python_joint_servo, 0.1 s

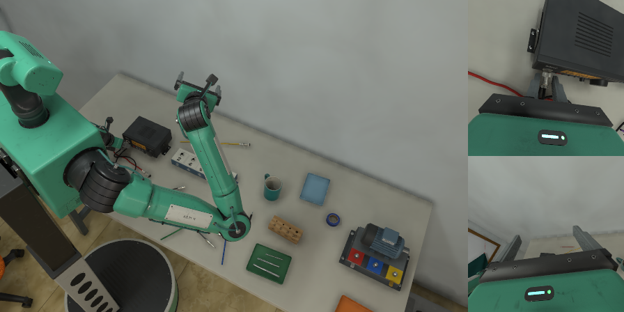R joints 45 38 -4 140 -113 85 41, 496 -181 1518, 71 63 -31, 54 -77 -34, 110. L joints 8 52 -66 103 -8 -47 -81, 415 301 846, 56 -1 -83, 26 -95 18, 25. Torso joints 915. Base. Camera -119 -868 2388, 45 39 -81, 68 -74 2
right.servo_j([0.779, 0.666, -0.076, 2.445, -1.967, 1.476, 0.722])
right.gripper.move(0.110)
left.servo_j([0.148, 0.914, -1.151, 1.800, -0.141, -0.815, -1.407])
left.gripper.move(0.025)
torso.move(0.915)
base.move(0.000, 0.000, 0.000)

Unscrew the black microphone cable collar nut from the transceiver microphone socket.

right.servo_j([0.778, 0.666, -0.076, 2.444, -1.966, 1.475, 0.720])
left.servo_j([0.267, 0.765, -1.254, 1.759, -0.094, -1.322, -1.659])
base.move(0.000, 0.000, -0.001)
